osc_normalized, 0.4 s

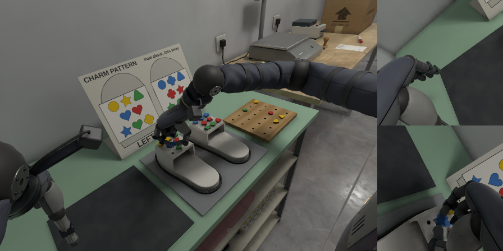R 548 61 102, 2 1 -100, 79 61 2, 8, tips 18 31 106, 18 62 108, 7 44 65, -10 41 59, -22 40 53. L 482 357 174, 0 0 -100, -100 -2 0, 96, tips 15 12 123, 21 -103 125, 4 -106 126, -13 -107 121, -28 -104 102. Camera 158 303 491, 64 -50 -58, -67 -74 -10

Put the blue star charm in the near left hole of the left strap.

[0.000, 0.025, -0.008, 0.000, 0.000, 0.000, 1.00, 0.000, 0.000, 0.000, 0.000, 0.000, 0.000, 0.000, 0.000, 0.000, 0.000, 0.000, 0.000, 0.000, 0.000, 0.000, 0.000, 0.000, 0.000, 0.000, 0.000, 0.000, -1.00, 0.000, 0.000, 0.000, 0.000, 0.000, 0.000, 0.000, 0.000, 0.000, 0.000, 0.000, 0.000, 0.000, 0.000, 0.000]
